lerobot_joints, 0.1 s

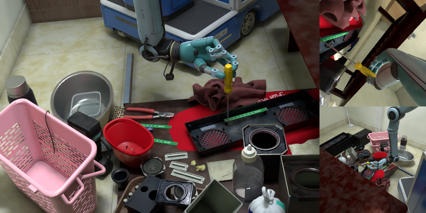R joints -42 90 30 70 -67 -94 -100, 501 528 231, 31 95 1, -95 31 -1, 17, tips 19 39 148, 29 74 149, 8 74 149, -12 51 66, -26 49 61. Camera 1323 1164 1002, -50 -58 -65, -70 71 -10
{"j1.pos": -42.5, "j2.pos": 90.3, "j3.pos": 29.6, "j4.pos": 69.9, "j5.pos": -67.1, "j6.pos": -94.2, "j7.pos": -99.9, "grip.pos": 15, "thumb_x.pos": 18.5, "thumb_y.pos": 39.2, "thumb_z.pos": 147.6, "index_x.pos": 28.8, "index_y.pos": 74.1, "index_z.pos": 149.5, "middle_x.pos": 8.1, "middle_y.pos": 73.6, "middle_z.pos": 149.4, "ring_x.pos": -11.9, "ring_y.pos": 51.5, "ring_z.pos": 66.4, "little_x.pos": -26.2, "little_y.pos": 49.4, "little_z.pos": 61.0}

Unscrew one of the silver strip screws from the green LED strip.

{"j1.pos": -52.6, "j2.pos": 90.2, "j3.pos": 32.4, "j4.pos": 74.6, "j5.pos": -38.0, "j6.pos": -103.9, "j7.pos": -101.9, "grip.pos": 2, "thumb_x.pos": 22.7, "thumb_y.pos": 68.8, "thumb_z.pos": 135.7, "index_x.pos": 25.8, "index_y.pos": 56.5, "index_z.pos": 143.1, "middle_x.pos": 6.9, "middle_y.pos": 58.8, "middle_z.pos": 142.6, "ring_x.pos": -12.1, "ring_y.pos": 51.8, "ring_z.pos": 66.0, "little_x.pos": -25.3, "little_y.pos": 48.6, "little_z.pos": 61.7}
